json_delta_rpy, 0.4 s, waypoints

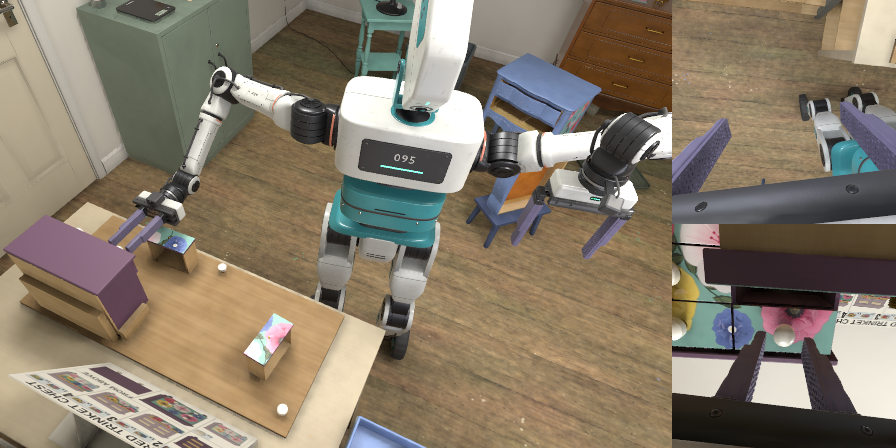R 345 -647 195, 97 -24 2, 24 97 9, 42. L 340 300 467, 0 0 -100, 0 -100 0, 128. Base. Camera 944 -82 1106, -65 -4 -75, -16 98 8

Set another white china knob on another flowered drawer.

{"right": {"position": {"x": -20.5, "y": 12.3, "z": 45.7}, "rotation": {"roll": -28.0, "pitch": 12.8, "yaw": 12.0}}, "left": {"position": {"x": 0.0, "y": -0.1, "z": 0.1}}}
